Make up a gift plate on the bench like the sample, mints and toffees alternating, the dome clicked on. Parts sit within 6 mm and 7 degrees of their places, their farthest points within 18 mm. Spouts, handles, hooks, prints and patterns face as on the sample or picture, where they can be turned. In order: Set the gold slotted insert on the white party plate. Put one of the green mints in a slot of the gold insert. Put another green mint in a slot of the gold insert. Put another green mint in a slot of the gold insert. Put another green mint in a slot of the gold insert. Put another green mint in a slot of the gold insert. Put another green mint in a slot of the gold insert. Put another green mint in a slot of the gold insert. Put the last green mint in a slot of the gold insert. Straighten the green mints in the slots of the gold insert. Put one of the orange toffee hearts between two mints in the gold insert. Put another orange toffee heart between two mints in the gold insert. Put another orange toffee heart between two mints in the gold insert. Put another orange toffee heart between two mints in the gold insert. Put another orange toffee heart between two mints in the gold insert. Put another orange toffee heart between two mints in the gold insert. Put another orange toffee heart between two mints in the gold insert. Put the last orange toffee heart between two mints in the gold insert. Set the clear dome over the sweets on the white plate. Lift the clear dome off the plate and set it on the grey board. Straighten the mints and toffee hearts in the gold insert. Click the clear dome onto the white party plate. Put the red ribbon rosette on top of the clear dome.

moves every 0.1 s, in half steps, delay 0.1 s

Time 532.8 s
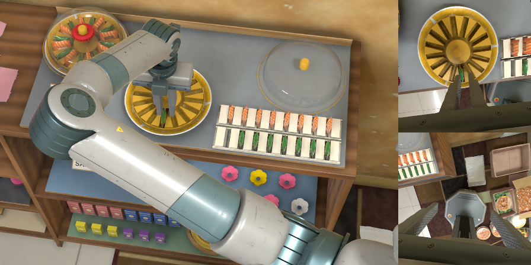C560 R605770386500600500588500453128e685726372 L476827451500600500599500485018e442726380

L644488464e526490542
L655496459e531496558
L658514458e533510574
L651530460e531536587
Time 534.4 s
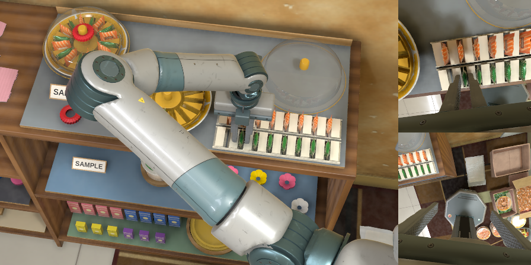C560 R605770386500600500588500453128e685726372 L519842441500600500599500486018e451738406

L501500498500500500497
hold
L501500498502500499497
L501500498502500499497
L501500498500500500497
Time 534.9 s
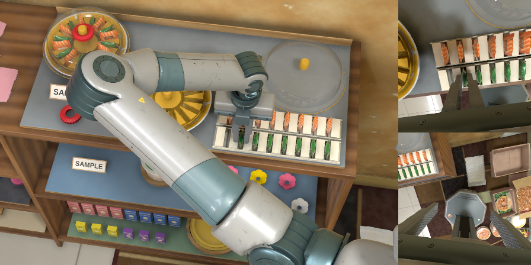C560 R605770386500600500588500453128e685726372 L519842441500600500599500486012e451738406

L501500498500500500497
hold
L499502498500500500497
hold
hold
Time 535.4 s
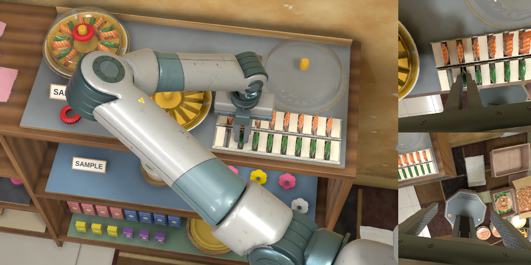C560 R605770386500600500588500453128e685726372 L519842441500600500599500486009e451738406

L501498498
L501478498
L501454498
L499432498
L497422497500502500500
